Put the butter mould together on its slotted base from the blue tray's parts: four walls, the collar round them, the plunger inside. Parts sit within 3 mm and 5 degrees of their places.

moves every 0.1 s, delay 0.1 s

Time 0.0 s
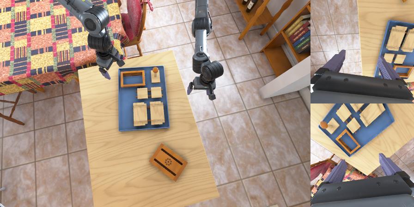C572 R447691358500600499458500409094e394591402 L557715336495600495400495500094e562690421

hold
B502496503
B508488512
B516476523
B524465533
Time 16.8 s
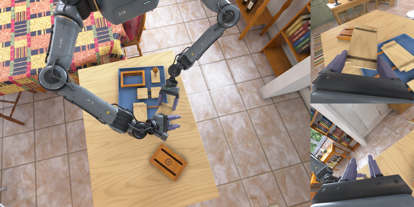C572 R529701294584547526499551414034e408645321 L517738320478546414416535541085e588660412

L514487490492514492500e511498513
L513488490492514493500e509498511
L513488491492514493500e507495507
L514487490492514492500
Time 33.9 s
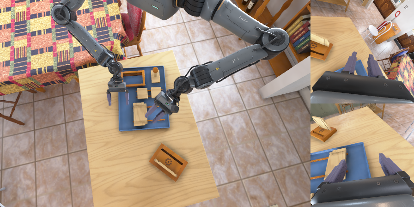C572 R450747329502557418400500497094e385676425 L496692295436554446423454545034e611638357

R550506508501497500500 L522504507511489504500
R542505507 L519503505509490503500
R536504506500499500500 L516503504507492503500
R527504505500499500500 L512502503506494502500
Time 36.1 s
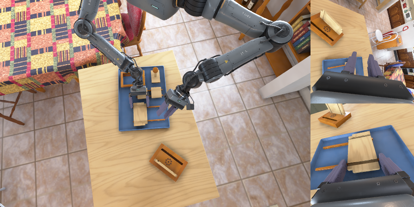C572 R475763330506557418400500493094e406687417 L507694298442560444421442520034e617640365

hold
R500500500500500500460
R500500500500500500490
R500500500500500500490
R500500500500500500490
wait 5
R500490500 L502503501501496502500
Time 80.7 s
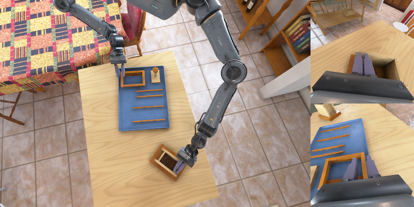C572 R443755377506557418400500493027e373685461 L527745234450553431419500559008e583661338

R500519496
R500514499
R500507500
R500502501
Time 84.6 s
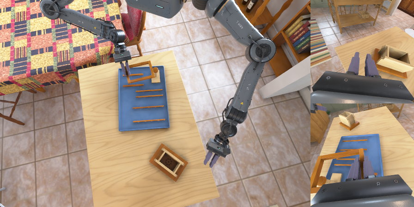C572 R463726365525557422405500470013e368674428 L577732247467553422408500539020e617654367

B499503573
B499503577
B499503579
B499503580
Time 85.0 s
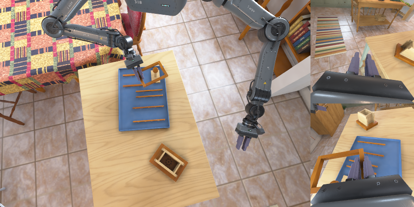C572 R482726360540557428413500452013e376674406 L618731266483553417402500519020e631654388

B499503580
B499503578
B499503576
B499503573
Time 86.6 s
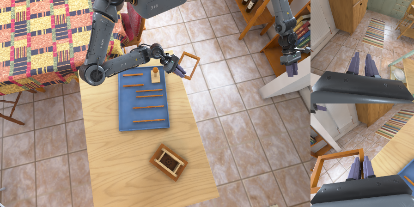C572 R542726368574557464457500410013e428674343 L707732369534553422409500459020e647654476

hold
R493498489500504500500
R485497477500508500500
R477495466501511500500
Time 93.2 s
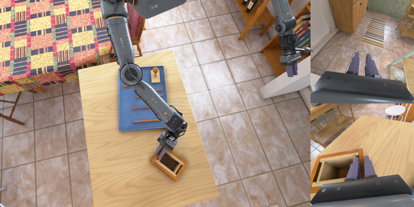C572 R503744255452557434419500559017e474672340 L707732369535553422409500459020e647654476

R500492499
R500492500
R500494500
hold
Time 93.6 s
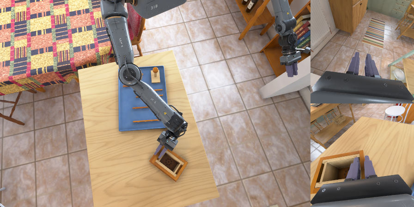C572 R503741255452557434419500559017e473671339 L707732369535553422409500459020e647654476

hold
hold
R500492500
R500485501500499500500
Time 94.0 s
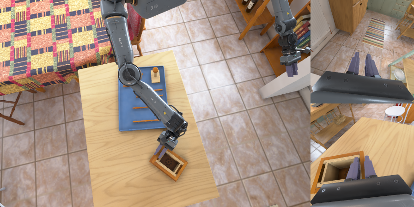C572 R503739255452557434419500559017e472670339 L707732369535553422409500459020e647654476

R500485507500494500500
R500490515500489500540
R500495521501486500500
R501499524501483500500
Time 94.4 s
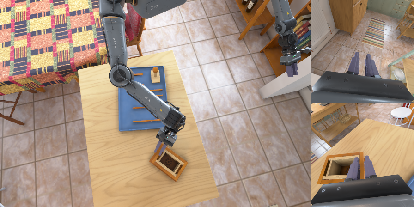C572 R503734261462558428412500547017e459670337 L707732369534553422409500459020e647654476

R501500526500482500500
R500500527500482501500
R501500527500481501500
R501500527501481500500
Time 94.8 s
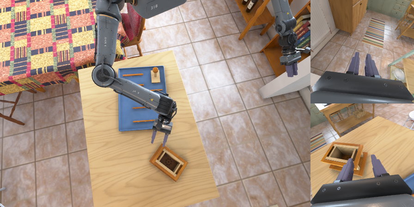C572 R504734273483557419402500520057e442665336 L707732369534553422409500459020e647654476

R501500528501481500500
R502500528501481500500
R501500529501481500500
R501500529501481500500
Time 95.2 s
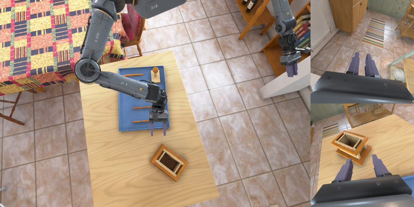C572 R504734285506558419400499492057e429652336 L707732369534553422409500459020e647654476

R501500528501481500500
R501500528500481500500e483477505
R501500529500482500500e479489508
R501500530500482500500e476500511
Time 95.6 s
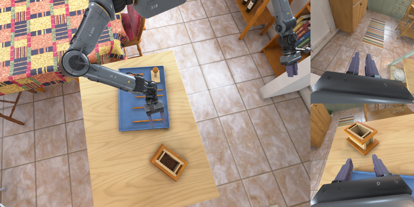C572 R504734298528559424407499465057e420642338 L707732369534553422409500459020e647654476

R501499529500481500500e471507515
R500498529500481500500e469509518
R501499529500481500500e468510521
R501499530500481500500e470510522
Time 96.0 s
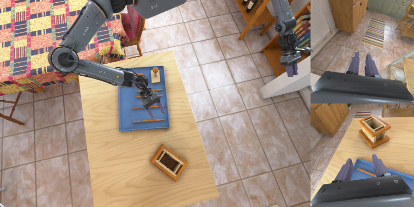C572 R505733311548559435420499440057e407646345 L707732369534553422409500459020e647654476

R500499530500481499500e473508522
R500499530500481499500e475505522
R500500531500481500500e477505522
R500500531500481500500e480502520
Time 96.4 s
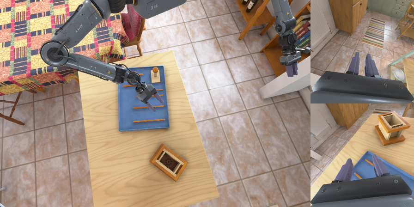C572 R505733323563559449438499422057e398648353 L707732369534553422409500459020e647654476

R499500531501481500500e483499518
R499499531501481500500
R499499531500482500500
R499499531500482500500
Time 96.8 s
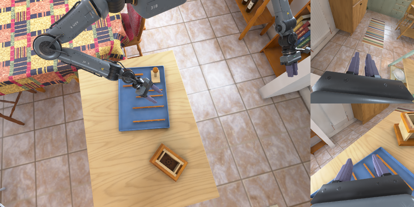C572 R504733339575559471465499406057e390647362 L707732369534553422409500459020e647654476

R498499532501481501500
R498499531501481501500
R498500531500481500500
R498500531500482500500
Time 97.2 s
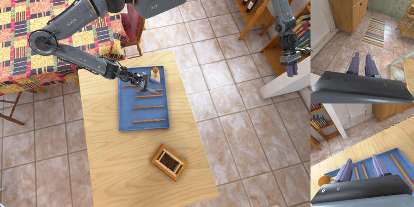C572 R503732353580560494494499400057e387646365 L707732369534553422409500459020e647654476

R497499532501482500500
R497499532501481500500
R497500531500481500500
R497499531500482500500
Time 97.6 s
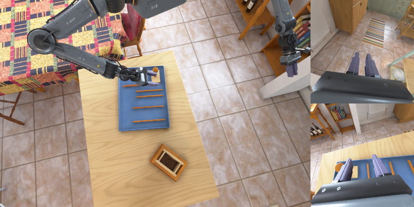C572 R502732365579560514518499402057e386645365 L707732369534553422409500459020e647654476

R497499531501482501500
R496499530501482501500
R497499526500484500500
R497500522500487500500e509499489
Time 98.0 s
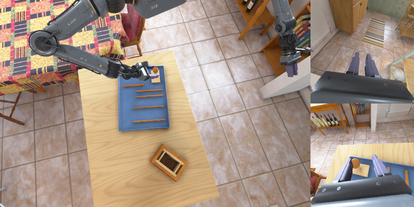C572 R500732380571560537546500411057e389646362 L707732369535553422409500459020e647654476

R498500516500490500500e507498491
R498499511500493500500
R499500507
hold
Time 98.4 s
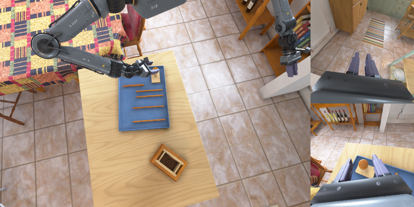C572 R500731385567560544556500417057e391646360 L707732369535553422409500459020e647654476

hold
hold
R503509502
R506519504
R507523505500499500500
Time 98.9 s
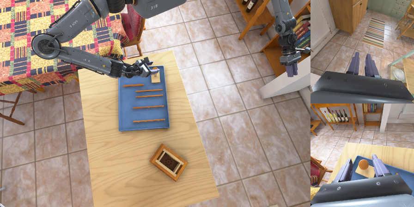C572 R501734386567560544555500417057e394648357 L707732369535553422409500459020e647654476

R505524504
R503520502
R501514501
R500508500
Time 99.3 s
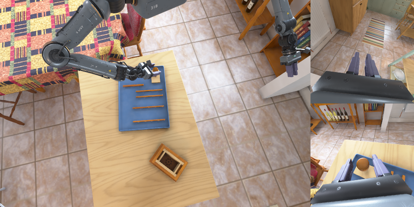C572 R503744387566560545556500417057e399652353 L707732369535553422409500459020e647654476

hold
hold
R500499500500500500460
R500499500500500500460
R500500500500500500460
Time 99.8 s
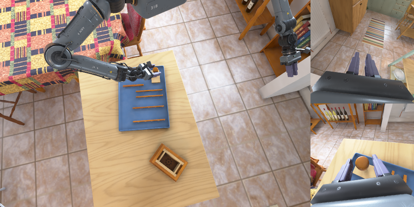C572 R502745387566560545556500417057e399652353 L707732369535553422409500459020e647654476

hold
hold
R500500500500500500460
R500500500500500500490
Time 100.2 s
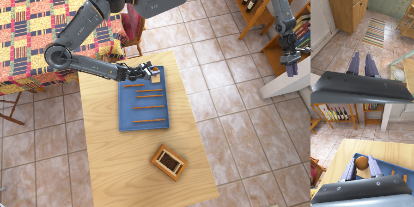C572 R502745387566560545556500417035e399652353 L707732369535553422409500459020e647654476

R500500500500500500490
R500500500500500500490
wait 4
R500490500
R500479498500501500500
R501471493500503500500
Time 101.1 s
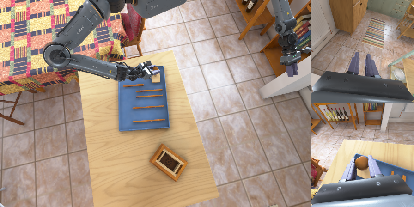C572 R503740387566560544556500417034e397650354 L707732369535553422409500459020e647654476

R503469486501506500500
R505478473501512501500
R507489463500516501500
R508493459500518500500
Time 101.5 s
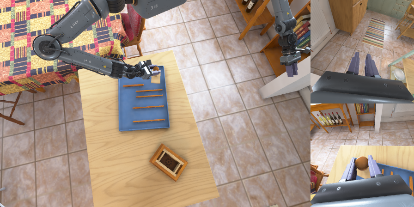C572 R505731376572561533541501409034e391646359 L707732369534553422409500459020e647654476

R507494458500519500500
R506495458500519501500
R507495458500519501500
R507494458500518500500
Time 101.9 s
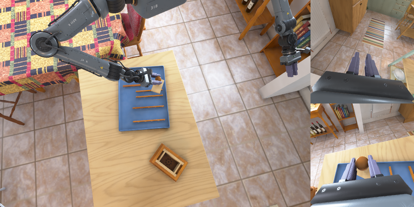C572 R508728357578562512513502401034e390645361 L707732369535553422409500459020e647654476

R506494458500518500500e503497496
R506494458501519501500
R506494458500519501500
R505495458500518501500
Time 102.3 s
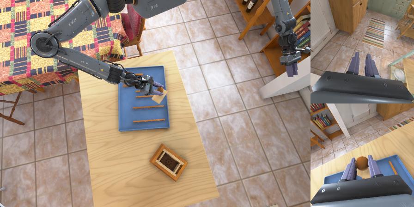C572 R510726341578562493489503401034e391645359 L707732369535553422409500459020e647654476

R505494458500518500500
R505494458500519500500
R505494459500519501500
R505494459500519501500e515497485
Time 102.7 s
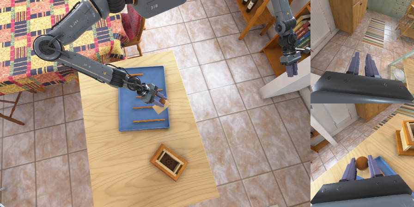C572 R513723320571563469458503409034e396645354 L707732369535553422409500459020e647654476

R504494459500518501500
R503494458500518501500
R503494459500519501500
R504494459500519501500
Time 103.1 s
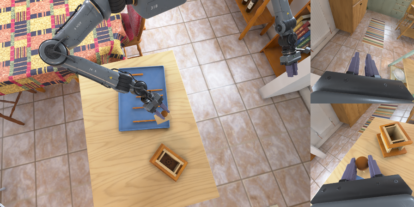C572 R514721301559564451434502425034e404645347 L707732369535553422409500459020e647654476

R504495460501518501500
R503494460501518501500
R503494460500519501500
R503494460500519501500e531497483
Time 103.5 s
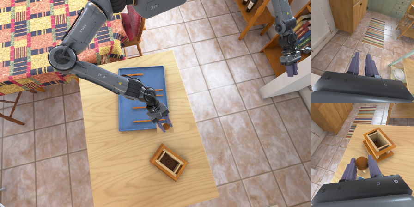C572 R516719286545565439418502443034e412645342 L707732369535553422409500459020e647654476

R503494460500519501500e534498484
R502493460500519501500e537499486
R502495461501518501500
R503494461500518501500
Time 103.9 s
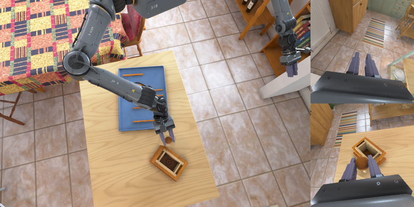C572 R517716266522566428404502472034e431644334 L707732369535553422409500459020e647654476

R503495462500519501500
R503495463500518501500
R502496464501517501500
R501502469501515501500
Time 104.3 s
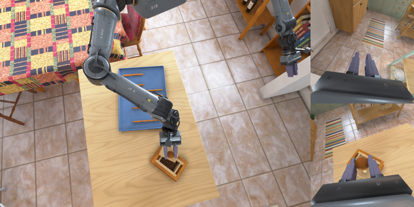C572 R518714249501566425400500499034e450646331 L707732369535553422409500459020e647654476

R502510477500512501500
R501516488500507501500
R500516496
R499510499
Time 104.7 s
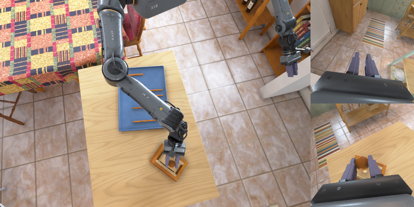C572 R519719242492567426401500511034e462650332 L707732369535553422409500459020e647654476

hold
hold
hold
R500501500
R500503499
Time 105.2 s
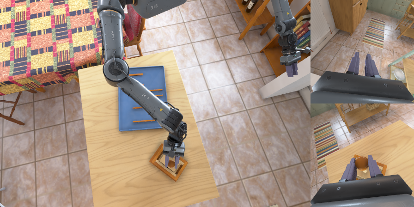C572 R519720242492567426401500511034e462650332 L707732369535553422409500459020e647654476

R501504499500501500500
R501504499
R501502499
R500501498
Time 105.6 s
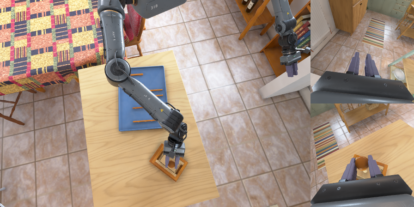C572 R519722242491567426401500512034e463651332 L707732369535553422409500459020e647654476

R500501498499500500500
R501502500497500500500
R501503503496499501500
R501504504496499500500
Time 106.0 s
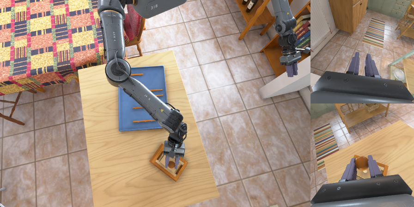C572 R519723242491564424401499511034e463652332 L707732369535553422409500459020e647654476

R500504503497500500500
R500504503498500500500
R500504502498500500500
R499505501
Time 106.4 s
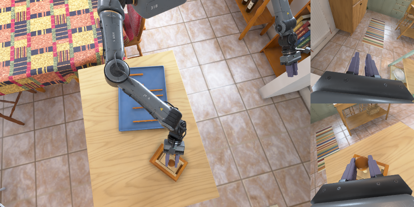C572 R519724243491561421401500511034e462653332 L707732369535553422409500459020e647654476

R500504501
hold
R500500500
hold
hold
